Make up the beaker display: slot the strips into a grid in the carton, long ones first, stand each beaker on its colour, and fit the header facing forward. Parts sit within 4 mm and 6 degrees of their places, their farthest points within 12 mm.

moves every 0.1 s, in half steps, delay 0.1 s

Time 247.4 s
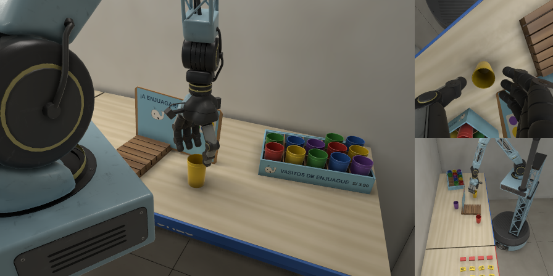C529 R498617441500600500446500584075t500450676i530548678m500548678r470548678e486440402

R502526499
R502528499t500504500i500498500m500498500r500498500
R502526499t500502500
R500522500t500505500i500495500m500495500r500495500
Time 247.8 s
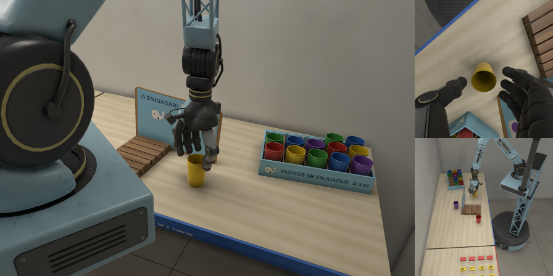C529 R498622441500600500446500584071t500452676i530547678m500547678r470547678e488444406

R500516500t500507500i500492500m500492500r500492500
Rt500510500i500490500m500490500r500490500
Rt500502500i500499500m500499500r500499500
Rt500504500i500498500m500498500r500499500
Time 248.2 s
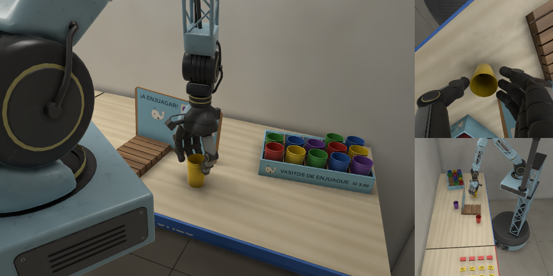C529 R498625441500600500446500584058t500458676i530540678m500540678r470539678e488446408

Rt500502500i500498500m500498500r500498500
Rt500505500i500495500m500495500r500495500
Rt500505500i500495500m500495500
Rt500501500i500500501m500499500r500501500
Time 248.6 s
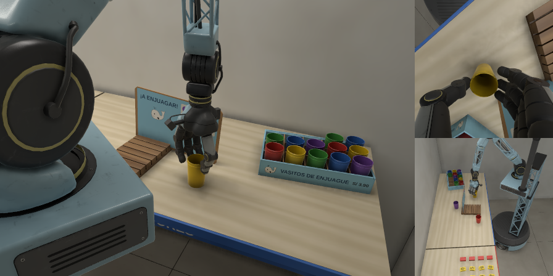C529 R498625441500600500446500584051t500462676i530535678m500537678r470535678e488445408

Rt500503499i500500499m500498499r500501500
Rt500506499i500499500m500496499r500499500
Rt500508498i500497499m500495499r500497499
hold
Rt500507499i500497500m500492499r500496500
